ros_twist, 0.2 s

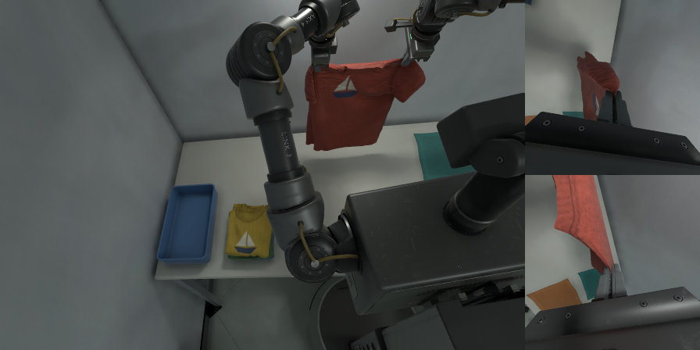R 589 -147 491, 35 -2 -93, 92 -17 35, 2. L 628 111 504, 36 -3 -93, 92 -18 35, 4. Base. Camera -120 300 1074, 56 4 -83, -13 -98 -14

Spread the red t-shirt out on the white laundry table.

right_twist: {linear: {x: 0.006, y: 0.001, z: 0.020}, angular: {x: -0.08, y: 0.03, z: 0.01}}
right_gripper: {position: 0.000}
left_twist: {linear: {x: -0.001, y: 0.006, z: -0.005}, angular: {x: -0.05, y: 0.05, z: 0.04}}
left_gripper: {position: 0.005}
cmd_vel: {linear: {x: 0.000, y: 0.000}, angular: {z: 0.00}}
